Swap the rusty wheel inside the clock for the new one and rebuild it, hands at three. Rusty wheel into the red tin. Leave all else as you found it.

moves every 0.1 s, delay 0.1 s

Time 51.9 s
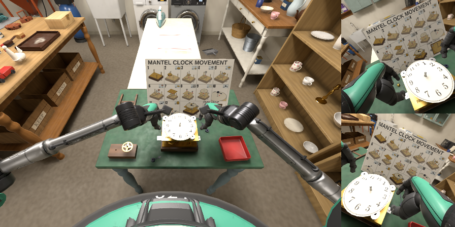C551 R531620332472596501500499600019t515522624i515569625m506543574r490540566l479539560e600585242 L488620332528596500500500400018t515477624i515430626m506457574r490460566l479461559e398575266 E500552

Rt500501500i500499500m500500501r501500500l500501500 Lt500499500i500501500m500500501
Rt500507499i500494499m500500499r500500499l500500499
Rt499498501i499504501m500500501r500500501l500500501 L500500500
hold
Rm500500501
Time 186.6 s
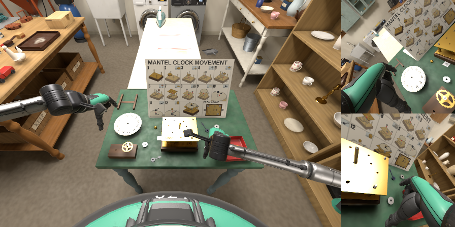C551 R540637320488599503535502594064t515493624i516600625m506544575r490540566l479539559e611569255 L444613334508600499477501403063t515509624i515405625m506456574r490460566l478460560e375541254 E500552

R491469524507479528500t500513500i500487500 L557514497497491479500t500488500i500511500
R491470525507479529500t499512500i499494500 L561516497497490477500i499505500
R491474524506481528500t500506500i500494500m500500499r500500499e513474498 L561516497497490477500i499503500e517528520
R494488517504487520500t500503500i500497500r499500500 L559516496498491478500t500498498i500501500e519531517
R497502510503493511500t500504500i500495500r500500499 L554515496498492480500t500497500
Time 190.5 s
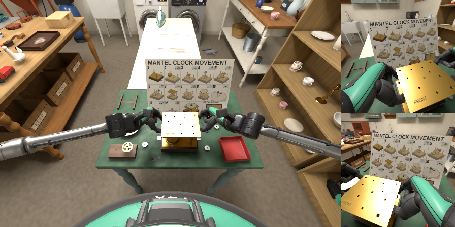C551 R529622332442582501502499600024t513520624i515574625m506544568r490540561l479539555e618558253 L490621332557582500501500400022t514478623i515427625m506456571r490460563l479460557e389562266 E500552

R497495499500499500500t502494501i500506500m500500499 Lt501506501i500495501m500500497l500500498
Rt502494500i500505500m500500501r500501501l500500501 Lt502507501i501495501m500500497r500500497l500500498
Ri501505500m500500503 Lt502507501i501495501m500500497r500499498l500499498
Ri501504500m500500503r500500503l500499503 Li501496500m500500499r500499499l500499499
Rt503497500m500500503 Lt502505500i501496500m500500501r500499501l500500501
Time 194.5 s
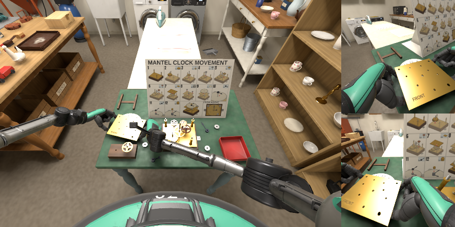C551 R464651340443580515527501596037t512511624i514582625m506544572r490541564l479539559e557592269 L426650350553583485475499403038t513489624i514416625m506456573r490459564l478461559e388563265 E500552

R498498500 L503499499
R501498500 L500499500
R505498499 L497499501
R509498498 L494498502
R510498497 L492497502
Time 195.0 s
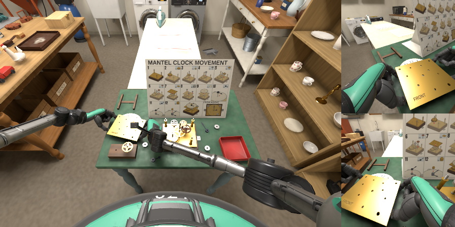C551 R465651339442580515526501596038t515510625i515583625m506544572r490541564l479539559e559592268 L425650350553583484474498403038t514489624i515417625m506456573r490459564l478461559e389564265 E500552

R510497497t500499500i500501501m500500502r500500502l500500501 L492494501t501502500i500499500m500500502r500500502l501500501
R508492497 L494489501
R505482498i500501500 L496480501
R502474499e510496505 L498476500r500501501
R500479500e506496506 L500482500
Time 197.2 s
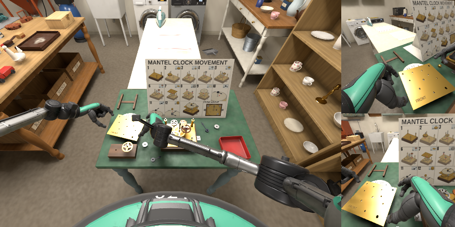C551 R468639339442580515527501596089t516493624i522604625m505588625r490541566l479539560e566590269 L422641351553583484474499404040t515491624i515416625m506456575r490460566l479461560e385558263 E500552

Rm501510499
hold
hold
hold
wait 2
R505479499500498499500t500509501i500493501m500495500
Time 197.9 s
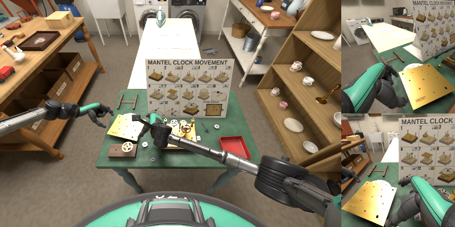C551 R468639339442580515527501596096t515488623i523606624m506606625r490541566l479539560e566590269 L422641351553583484474499404040t515491624i515416625m506456575r490460566l479461560e385558263 E500552

R513460498499495496500t500514501i500487501m500489500e521486513
R531456498499486488500t500516501i500485501m500487501e538474520
R549468496499477480500t500513500i501488500m500487500e550463521
R561478495500471476500t500513500i500488500m500488500e556457515
R565483494502469475500t500514500i500489500m500488500e554455508
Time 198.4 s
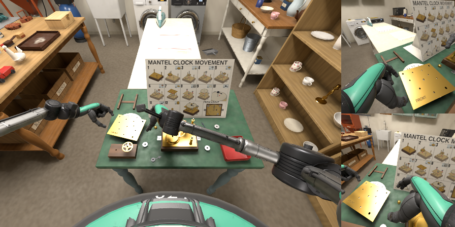C551 R483624337457590503505498600069t515506624i524588625m506591625r490541566l479539560e585577277 L422641351553583484474499404040t515491624i515416625m506456575r490460566l479461560e385558263 E500552

R566488493504469474500t500514500i500488500m500488500e551456500
R563492492506470475500t500511500i500488500m500488500
R551497492505475480500t500509500i500488500m500488500
R538503494504481485500t500508500i500488500m500488500
R521511497502490492500t500509500i500489500m500488500
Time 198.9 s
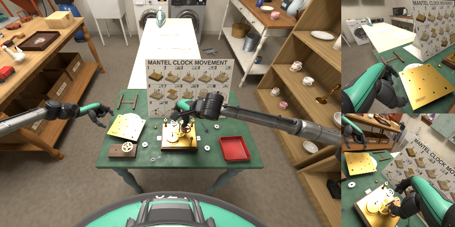C551 R514620333495600499457498590033t515523624i524570626m506572625r490541566l479539560e604561274 L422641351553583484474499404040t515491624i515416625m506456575r490460566l479461560e385559264 E500552

R509517500501496497500t500508500i500494500m500493500
R502513501t500503500i500496500m500495500
R500505500t500503500m500497500
Rt500503499i500497499m500497499r500500499
Rt500501500i500499500m500498500r500499500
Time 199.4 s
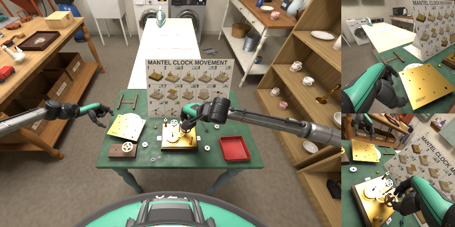C551 R518625333499600501452499588015t515532624i524561626m506562625r490541566l479539560e605561272 L422641351553583484474499404040t515491624i515416625m506456575r490460566l479461560e385559263 E500552

Rt500501500
Ri500501500
hold
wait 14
R500507500
R500514501
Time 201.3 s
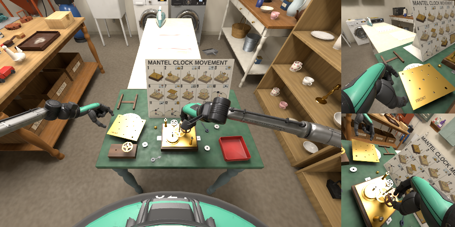C551 R518626333499600501452499588012t515533624i524560625m506560625r490540566l479539560e605562272 L422641351553583484474499404040t515491624i515416625m506456575r490460566l479461560e385559263 E500552

R500516500
R500512500
R500510500
R500509500t500503500i500498500m500497500
R499506500t500505500i500496500m500495500
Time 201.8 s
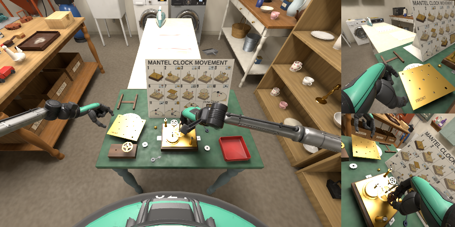C551 R518632333499600501452499588011t515534624i524560625m506560625r490540566l479539560e603564272 L422641351553583484474499404040t515491624i515416625m506456575r490460566l479461560e385559263 E500552

R499504502i500496500m500495500
R499503503t500505500i500495500m500495500
R499503502t500504500i500495500m500496500
R499502501i500495500m500497501
Rt500503499i500499499m500501500
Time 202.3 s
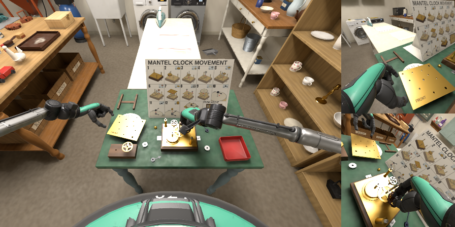C551 R517633334499600501452499588000t515538625i524554626m506551625r490540566l479539560e603565273 L422641351553583484474499404040t515491624i515416625m506456575r490460566l479461560e385559264 E500552

Rt500507498i499499499m500500499r500501498l500500498
Rr500500497
Rt501508498i499497499m500497499r500500497l501500497
Ri499496499r500500497
Rt501506498r500500497l501501498
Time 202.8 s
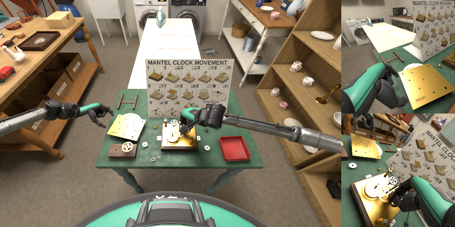C551 R517633334499600501452499588000t515540625i524555625m506551625r490540563l479539557e602565273 L422641351553583484474499404040t515491624i515416625m506456575r490460566l479461560e385559264 E500552

Rl500500498
R500501501
R500499501r500501498l500501498
R500498500
R500496500
R500495500500500500500
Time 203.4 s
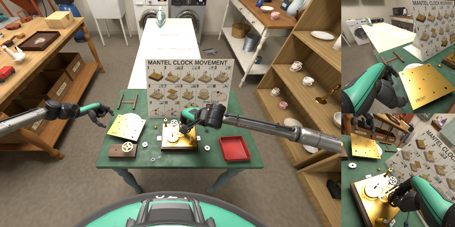C551 R517633334499600501452499588000t515540624i524555626m506551625r490541560l479541554e603565272 L422641351553583484474499404040t515491624i515416625m506456575r490460566l479461560e385559263 E500552

R500494500
R499496501495500497500e496493510
R499498503487500494500
R500498502486500493500
R502498497491500496500
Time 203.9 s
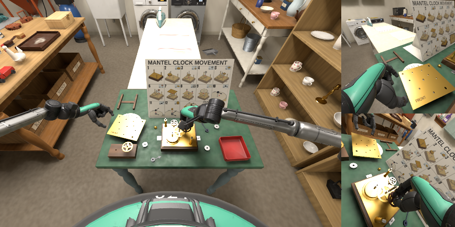C551 R517632335504599490452511587000t515540624i524555626m506551625r490541559l479541554e599562278 L422641351553583484474499404040t515491624i515416625m506456575r490460566l479461560e385559264 E500552

R504499494
R505499492499500500500
R505497493503500501500
R504492495508500504500
R502488496511500505500
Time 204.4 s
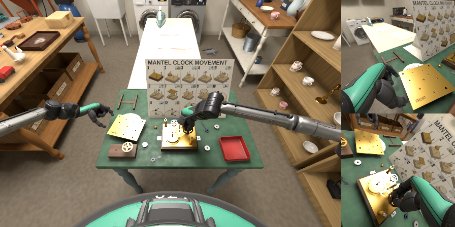C551 R519631332506599488452513587000t515540624i524555626m506551625r490541559l479541554e603561275 L422641351553583484474499404040t515491624i515416625m506456575r490460566l479461560e385559264 E500552

R501485496511500505500
R500482498508500503500
R501479499
R500478500
R500479500
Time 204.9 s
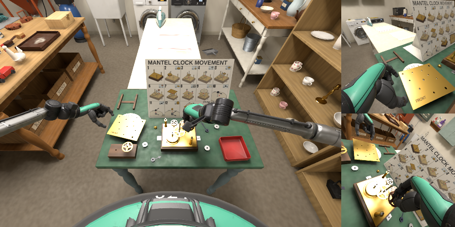C551 R520622331500600501452499588000t515540624i524554626m506551625r490541559l479541554e607559271 L422641351553583484474499404040t515491624i515416625m506456575r490460566l479461560e385559264 E500552

R500485500
R500492500
hold
hold
hold
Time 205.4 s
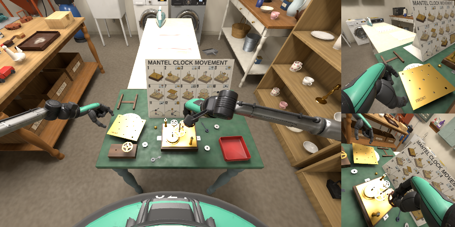C551 R520617331500600501452499588000t515540624i524555626m506551625r490541559l479541554e608558272 L422641351553583484474499404040t515491624i515416625m506456575r490460566l479461560e385559263 E500552

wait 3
Re499509495
Re497520489
Re495527485
Re493528484
Re491528483
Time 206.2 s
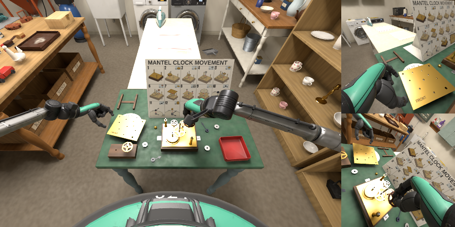C551 R519617331500600500452500588000t515540624i524554626m506551625r490541559l479541554e606567267 L422641351553583484474499404040t515491624i515416625m506456575r490460566l479461560e385559263 E500552

Re488529483
Re486530482
R501500500500500500500e483530481
Re480530480
Re476529480
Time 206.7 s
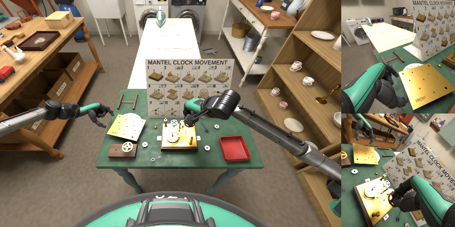C551 R520617331499600500452499588000t515540624i524555626m506551625r490541559l479541554e598581258 L422641351553583484474499404040t515491624i515416625m506456575r490460566l479461560e385558263 E500552

Re472529480
Re469528479
Re466526479
R503501499501500501500e469522478
R514504496502499504500e491511473
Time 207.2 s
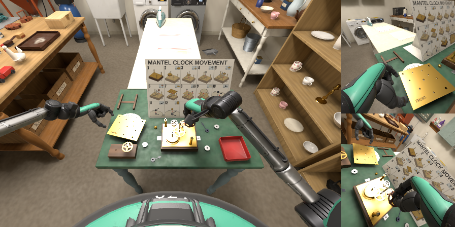C551 R520617331499600501452499588000t515540624i524555626m506551625r490541559l479541554e583595247 L422641351553583484474499404040t515491624i515416625m506456575r490460566l479461560e385558263 E500552

R528508492503498509500
R544512487504496515500
R555515484505495519500
R560516483506495521500e540472448
R560516483506496521500e529474456
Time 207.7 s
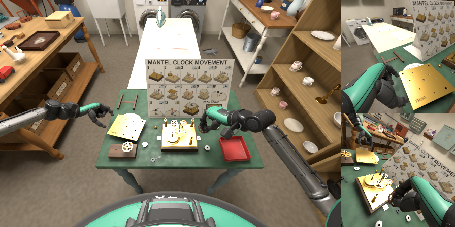C551 R540623325473596507449480583000t515540624i524554626m506551625r490541559l479541554e598588225 L422641351553583484474499404040t515491624i515416625m506456575r490460566l479461560e385558264 E500552

R560517484505496521500e513483465 L499500500
R560517485505496521500e497497477
R556516487506496520500
R549516488506496518500
R534515491504497513500
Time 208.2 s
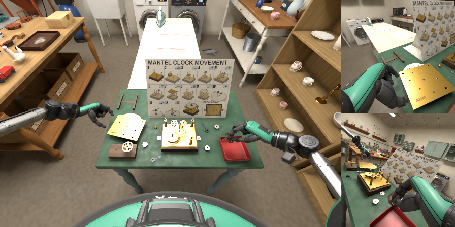C551 R570631317440579514456453576000t515540624i524554626m506550625r490541559l479541554e598586214 L422641351553583484474499404040t515491624i515416625m506456575r490460566l479461560e385559264 E500552

R519513494502498508500
R506508497500498504500
hold
R499499500
hold
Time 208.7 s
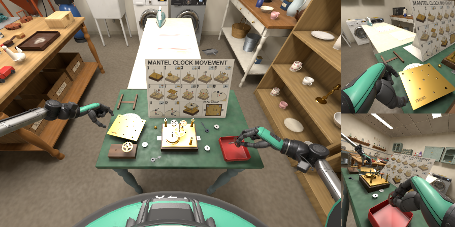C551 R573634316436576513457450575000t515540624i524554626m506550625r490541559l479541554e596588216 L422641351553583484474499404040t515491624i515416625m506456575r490460566l479461560e385559263 E500552

hold
R500500500
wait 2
R500511500
R501522501
R501524501
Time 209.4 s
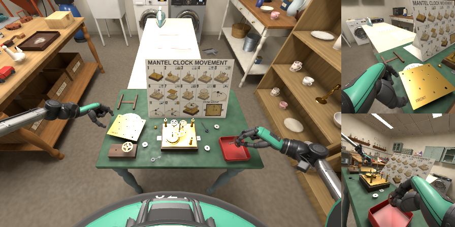C551 R573637316436576513457451575000t515540624i524554626m506550625r490541559l479541554e595589218 L422641351553583484474499404040t515491624i515416625m506456575r490460566l479461560e385559264 E500552

R501518501
R500512500
R500509500
hold
R500502500
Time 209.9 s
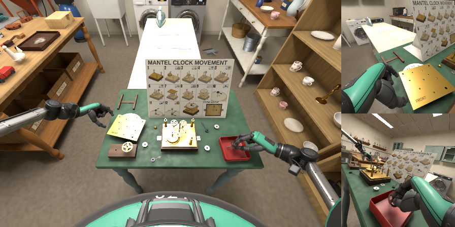C551 R573644316436575513457450575000t515540624i524554626m506551625r490541559l479541554e593591221 L422641351553583484474499404040t515491624i515416625m506456575r490460566l479461560e385559263 E500552

hold
hold
hold
Rt500502499i500498499m500499499
Rt500499500i500500501m500499500
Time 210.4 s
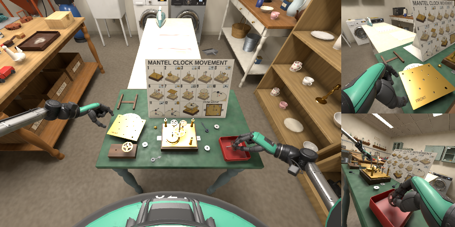C551 R573644316436576513457450575000t515540624i524554626m506551625r490541559l479541554e593591221 L422641351553583484474499404040t515491624i515416625m506456575r490460566l479461560e385559264 E500552

Ri500501500m500501500
Rt500499500i500502500m500502500
Rt500499500i500503500m500503500
Rt500497500i500504500m500503500
Rt500492500i500509500m500512500r500500502l500500502
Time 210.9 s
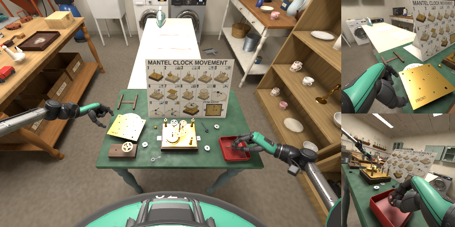C551 R573645316436576513457451575003t515537624i524557626m506554625r490541559l479541554e593591221 L422641351553583484474499404040t515491624i515416625m506456575r490460566l479461560e385559263 E500552

Rt500491500i500512499m500515500r500501503l500499504
Ri499511499m500515500r500500504
Ri500504500m500506501l500498503
Ri500498500m500499500r500500502l500499502
Rr500500502
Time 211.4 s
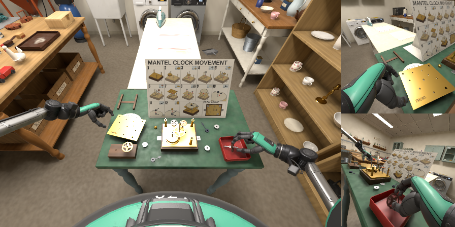C551 R573645316436576513457451575025t515528624i524568625m506568625r490541564l478539558e593591221 L422641351553583484474499404040t515491624i515416625m506456575r490460566l479461560e385559263 E500552

Rm500497500l501500501
hold
R503496499r500499501
R507489498
R511483497
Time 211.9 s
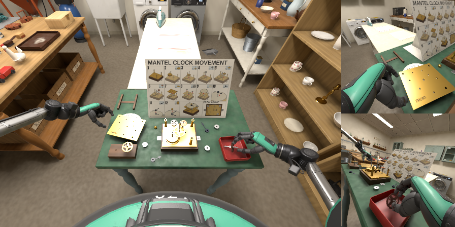C551 R575643316436576513457451575023t515528624i524566625m506565625r490540566l479539559e594590220 L422641351553583484474499404040t515491624i515416625m506456575r490460566l479461560e385559263 E500552

R513480497
R512480497e511492494
R511482498e510492495
R508488498
R504493499
